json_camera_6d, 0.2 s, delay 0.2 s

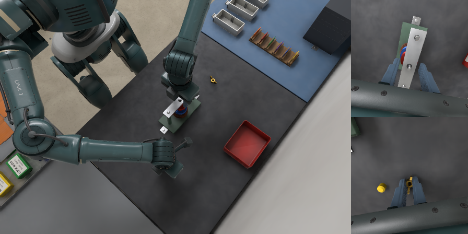R -30 168 845, 2 34 94, 76 60 -24, 14. L 15 -59 816, 2 36 93, 76 60 -25, 41. Base. Camera 864, -2 -35 -94
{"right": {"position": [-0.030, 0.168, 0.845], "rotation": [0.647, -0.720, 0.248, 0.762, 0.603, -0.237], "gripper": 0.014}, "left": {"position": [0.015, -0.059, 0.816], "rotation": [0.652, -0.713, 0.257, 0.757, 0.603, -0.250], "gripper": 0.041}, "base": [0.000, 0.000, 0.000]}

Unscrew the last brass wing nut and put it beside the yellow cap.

{"right": {"position": [-0.030, 0.168, 0.845], "rotation": [0.652, -0.715, 0.251, 0.758, 0.608, -0.237], "gripper": 0.033}, "left": {"position": [0.015, -0.058, 0.817], "rotation": [0.656, -0.710, 0.256, 0.754, 0.607, -0.251], "gripper": 0.017}, "base": [0.000, 0.000, 0.000]}
